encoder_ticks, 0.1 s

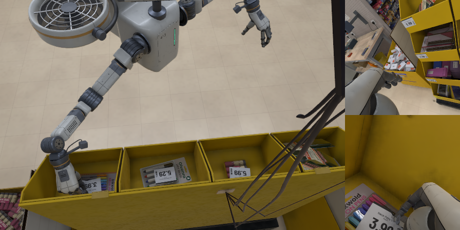R joints -10 64 64 54 62 -74 -25, 276 -700 309, 17 8 -98, 81 -58 9, 0, tips 20 46 123, 18 55 125, 7 45 63, -10 43 56, -22 41 51. L joints 100 88 -70 123 86 -84 35, 384 307 450, 0 0 -100, -100 1 0, 96, tips 15 12 123, 21 -106 124, 4 -106 125, -13 -107 122, -28 -104 102. Torso joints 687. Camera 708 -672 1323, -33 39 -86, 75 66 1
1929,2777,2779,2658,2754,1202,1768,0,20,46,123,18,55,125,7,45,63,-10,43,56,-22,41,51,3184,3053,1250,3448,3022,1090,2441,96,15,12,123,21,-106,124,4,-106,125,-13,-107,122,-28,-104,102,687

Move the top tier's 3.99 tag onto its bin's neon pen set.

1934,2776,2768,2664,2754,1205,1777,0,17,67,113,20,31,113,7,44,63,-11,43,56,-21,41,51,3184,3053,1250,3448,3022,1090,2441,96,15,12,123,21,-106,124,4,-106,125,-13,-107,122,-28,-104,102,687
